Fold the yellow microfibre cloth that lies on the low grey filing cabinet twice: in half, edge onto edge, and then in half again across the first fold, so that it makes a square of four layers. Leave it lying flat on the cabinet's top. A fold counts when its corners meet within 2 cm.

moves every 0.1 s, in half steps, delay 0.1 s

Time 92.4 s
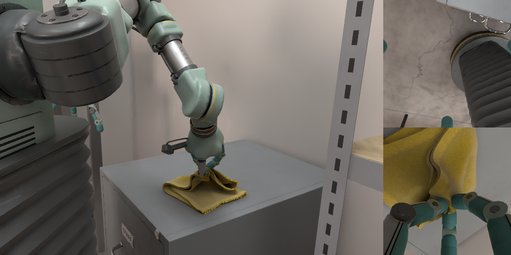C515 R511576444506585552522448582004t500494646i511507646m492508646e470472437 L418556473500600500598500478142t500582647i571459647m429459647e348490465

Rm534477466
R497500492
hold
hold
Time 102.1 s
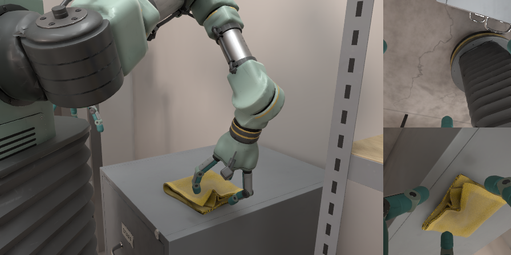C515 R520576414479593530439463570085t500467647i552530648m449529647e502466427 L418556473500600500598500478142t500582647i571459647m429459647e348490465

Ri510506499m490506499
Ri508505499m493505499
Ri507504500m494504500
Ri507504499m494504499
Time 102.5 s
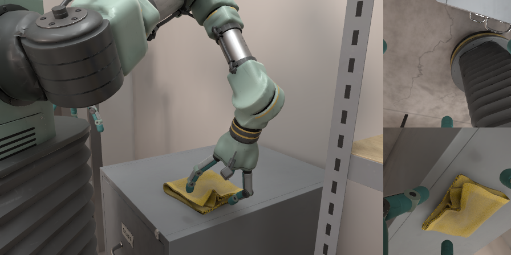C515 R520576414479593530439463570105t500468646i565538646m436537646e502466427 L418556473500600500598500478142t500582647i571459647m429459647e348490465

Ri507504499m494503499
Ri507504498m494503499
Ri507504498m494503499
Rm494503498
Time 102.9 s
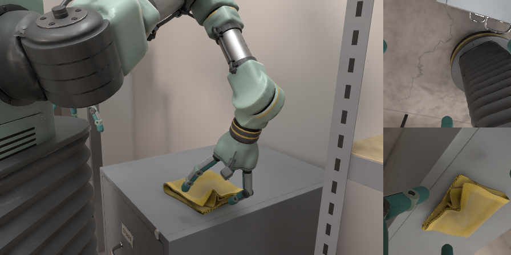C515 R520576414479593530439463570118t500468646i574543645m428542645e502466427 L418556473500600500598500478142t500582647i571459647m429459647e348490465

R498500501
R500508513501500502500m497502499
R500518530
R501526544503500501500
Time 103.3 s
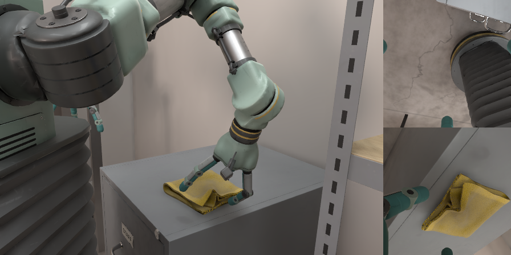C515 R520577415479593530439463570125t500467646i577545644m423544643e502466427 L418556473500600500598500478142t500582647i571459647m429459647e348490465

R500532553503500501500
R497534556503500501500e462554537
R493532558505500502500e455564540
R491528552e444568544
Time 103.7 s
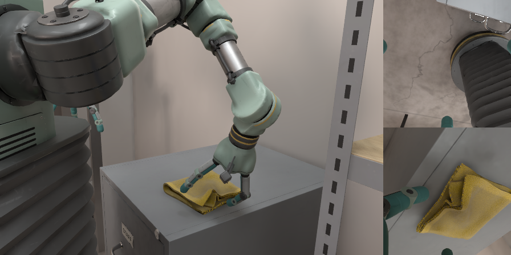C515 R520582423478592531439462570125t500467646i577545644m422545643e499472430 L418556473500600500598500478142t500582647i571459647m429459647e348490465

R490522544505500502500e449564535
R491514529e462546524
hold
hold
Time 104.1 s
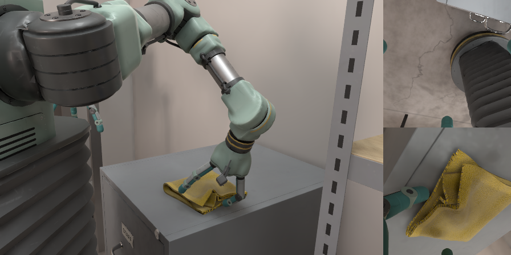C515 R518585430476591533440460569125t500467646i577545644m422545643e491481436 L418556473500600500598500478142t500582647i571459647m429459647e348490465

hold
hold
hold
R492496503e482510509
R486496507e469514513
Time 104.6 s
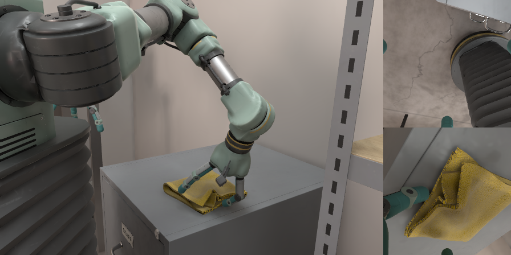C515 R518586430477591533440459569125t500467646i577545644m422545643e491482436 L418556473500600500598500478142t500582647i571459647m429459647e348490465

R479496507e457520518
R475498507e459520515
R474498503
R473498501
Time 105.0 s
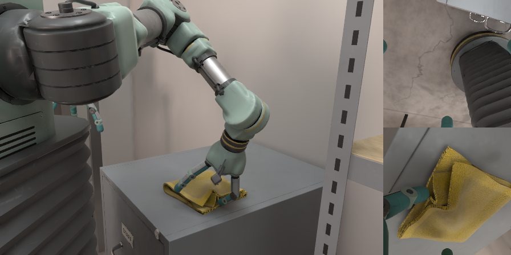C515 R516585431477591533440459569125t500467646i577545644m422545643e486484438 L418556473500600500598500478142t500582647i571459647m429459647e348490465

R473496497
R473496495
R474496492
R475496490
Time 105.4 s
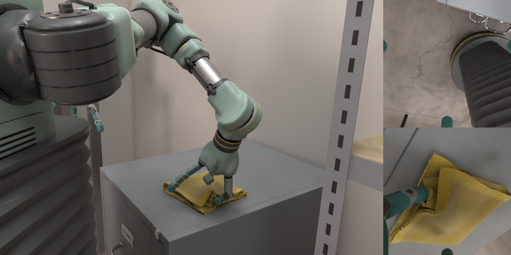C515 R512585431477591533440459569125t500467647i577545644m422545643e482485439 L418556473500600500598500478142t500582647i571459647m429459647e348490465

R474496488
R476496487
R483498489
hold
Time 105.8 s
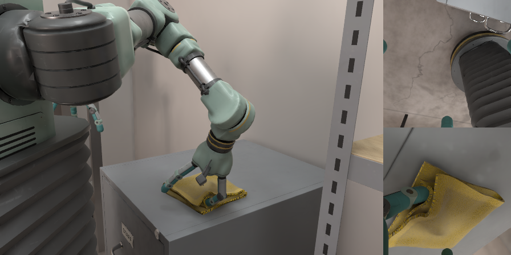C515 R508585430477591533440459569125t500467647i577545644m422545643e479484439 L418556473500600500598500478142t500582647i571459647m429459647e348490465

R496498495
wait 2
R494494494
R487490488
R482488481
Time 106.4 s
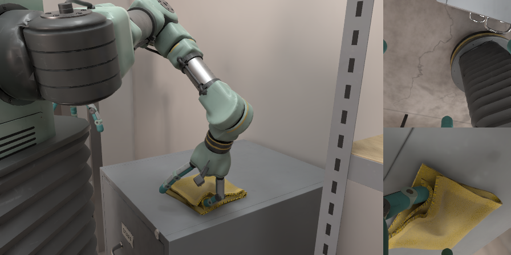C515 R507585429477591533440459569125t500467647i577545644m422545643e479484440 L418556473500600500598500478142t500582647i571459647m429459647e348490465

R481488477
R482490474
R484492474
R487494471
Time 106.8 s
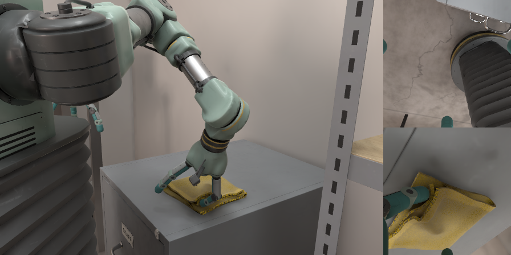C515 R505584426477591534440459569125t500467647i577545644m422545643e478483439 L418556473500600500598500478142t500582647i571459647m429459647e348490465

R489496470
R491498469
R493498469
R497498467
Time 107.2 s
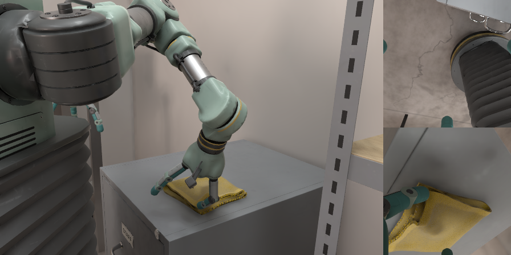C515 R503583422477591534440459569125t500467647i577545644m422545643e480483439 L418556473500600500598500478142t500582647i571459647m429459647e348490465

R499496468
R501496468e526498495
R502496470e529498492
R503496478
